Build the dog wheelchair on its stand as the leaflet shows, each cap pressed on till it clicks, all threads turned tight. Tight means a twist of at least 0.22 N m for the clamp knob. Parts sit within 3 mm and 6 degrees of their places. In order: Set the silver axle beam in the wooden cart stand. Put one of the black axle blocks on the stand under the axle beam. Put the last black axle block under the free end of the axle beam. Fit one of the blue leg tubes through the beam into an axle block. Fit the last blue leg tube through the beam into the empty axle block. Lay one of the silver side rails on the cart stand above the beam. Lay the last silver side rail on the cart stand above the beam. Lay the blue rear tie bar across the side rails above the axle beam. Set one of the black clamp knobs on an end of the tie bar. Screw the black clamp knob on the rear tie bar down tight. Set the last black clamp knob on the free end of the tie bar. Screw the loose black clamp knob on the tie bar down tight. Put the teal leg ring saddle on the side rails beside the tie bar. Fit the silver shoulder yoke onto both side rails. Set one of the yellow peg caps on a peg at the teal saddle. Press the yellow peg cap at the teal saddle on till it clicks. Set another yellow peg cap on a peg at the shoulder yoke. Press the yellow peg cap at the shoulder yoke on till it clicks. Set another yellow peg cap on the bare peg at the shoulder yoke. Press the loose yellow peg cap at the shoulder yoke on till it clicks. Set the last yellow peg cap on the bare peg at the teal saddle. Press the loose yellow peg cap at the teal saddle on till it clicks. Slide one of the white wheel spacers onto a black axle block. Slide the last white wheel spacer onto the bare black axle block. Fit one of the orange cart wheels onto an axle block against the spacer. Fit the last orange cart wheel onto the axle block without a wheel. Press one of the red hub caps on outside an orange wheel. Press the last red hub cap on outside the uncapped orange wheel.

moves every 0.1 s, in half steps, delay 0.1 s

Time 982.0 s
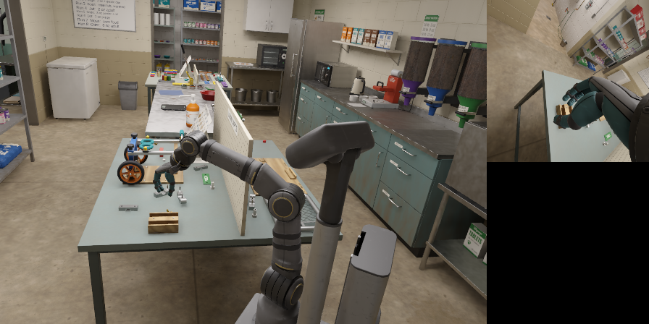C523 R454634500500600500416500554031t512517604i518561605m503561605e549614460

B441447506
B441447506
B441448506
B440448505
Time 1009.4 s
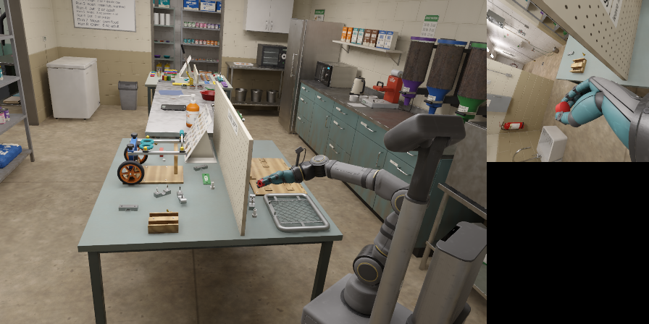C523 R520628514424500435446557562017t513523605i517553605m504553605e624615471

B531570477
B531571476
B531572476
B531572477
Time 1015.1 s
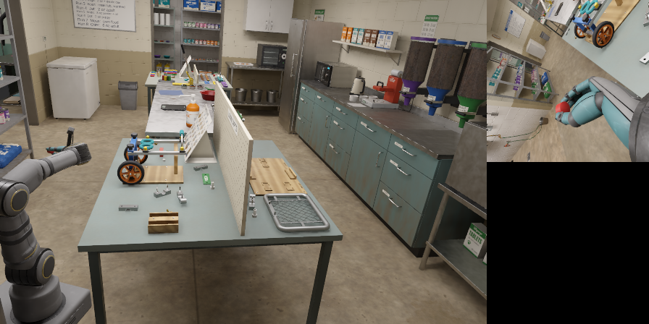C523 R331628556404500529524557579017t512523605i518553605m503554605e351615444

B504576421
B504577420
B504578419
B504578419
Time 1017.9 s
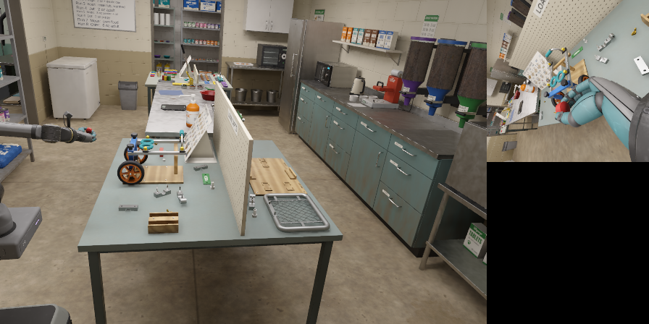C523 R341628614481500598580557516017t513523604i518553605m503554605e252615544

hold
hold
R516520506
R531542513
R555572523
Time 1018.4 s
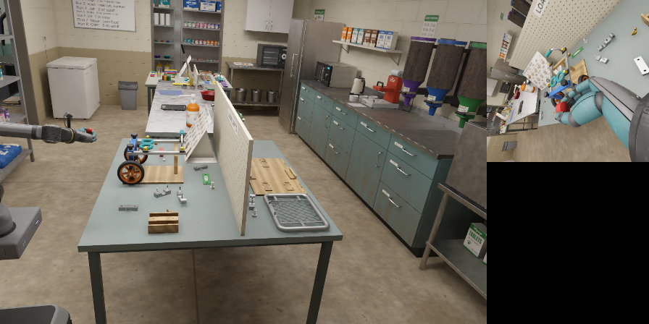C523 R343631615481500598580557516017t513523604i518553605m503554605e254615545

R571594529500502500500
R582610535
R587620538
R590622539t501509498i500492498m500497499
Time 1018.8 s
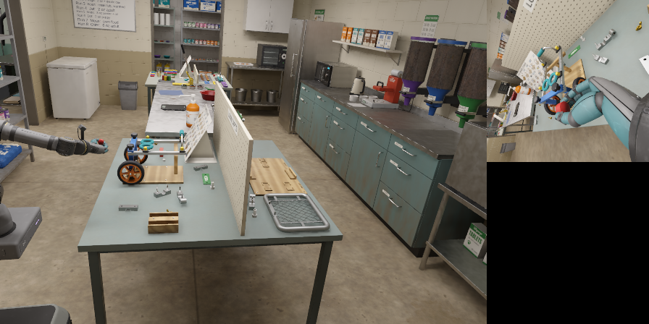C523 R355647620481500598580557516017t513523604i518553605m503554605e268614551

R590624539500504500500t501511497i500491497
R590622539t501512497
R587624538i499491497
R577626533
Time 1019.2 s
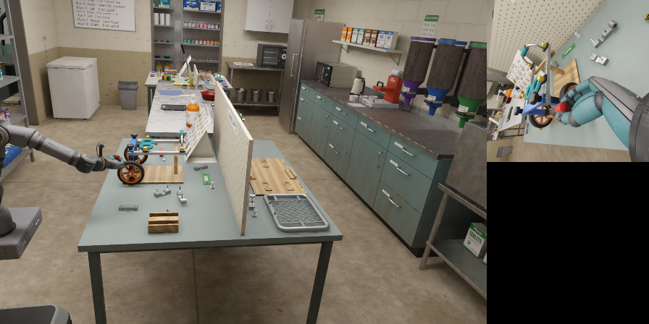C523 R370668627482500598581557515016t512524604i518552605m503553605e288619560

R560624525500502500500
R538606514
R520582507
R508548503t502510498i500492498
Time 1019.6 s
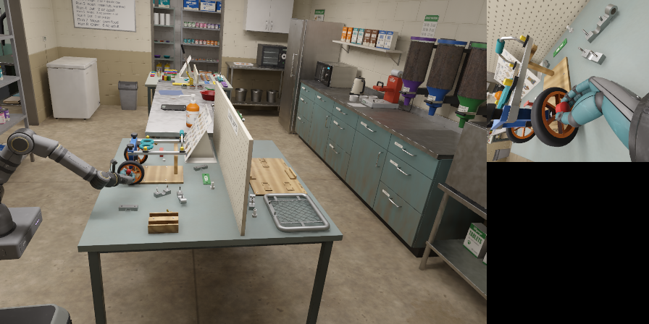C523 R378686630482500598581557514017t512524604i518553605m503553605e301627565

R502524499t501508498i500494498m500498499
hold
Ri499493498
hold
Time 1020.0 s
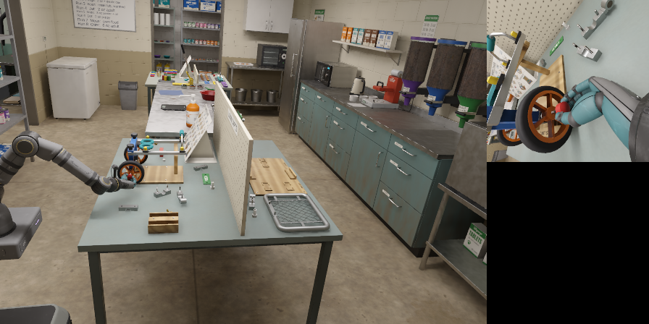C523 R378689630483500598581557514017t513523605i518553605m503553605e302629566

hold
R502498499
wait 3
R500498500
R500500504
R499500509
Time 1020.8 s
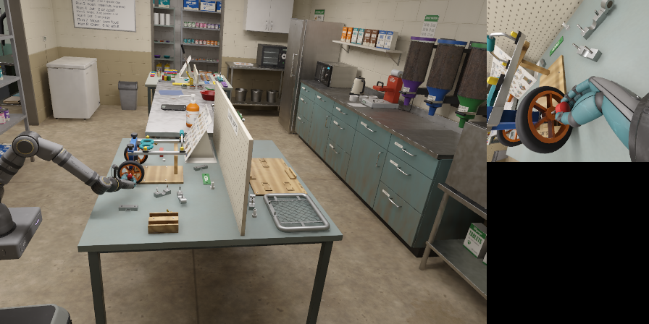C523 R378689630483500599581557514017t513523605i518553605m503553605e302629566

R498500512
R499500513
R499500513
R499500513
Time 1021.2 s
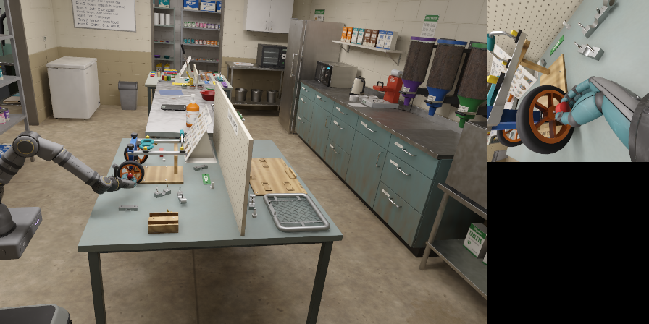C523 R378689633483500599581557514017t513523605i518553605m503553605e303629566

R497500514
R497500514
R497500514
R499498513
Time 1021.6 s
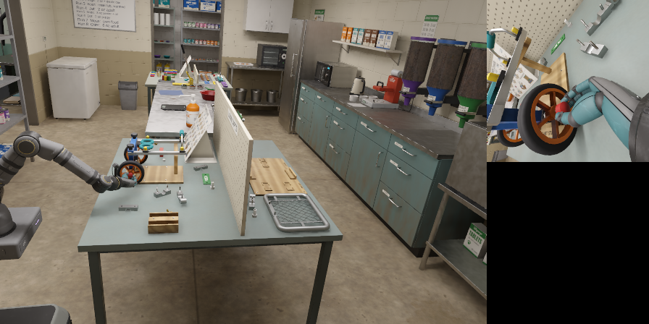C523 R377689635483500599581557514017t513523605i518553605m503553605e303629567

R497498514
R498498512
R498498510
hold
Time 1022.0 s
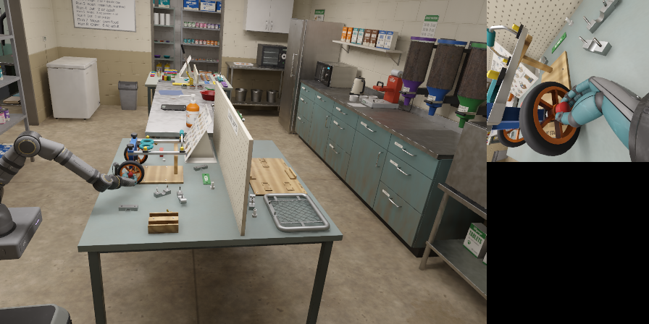C523 R377689637483500599581557514017t512523605i518553605m503553605e302629568

hold
Rt502509498
Rt502514496i499489496m501497499
R500500504t503517495i499487496m501495499
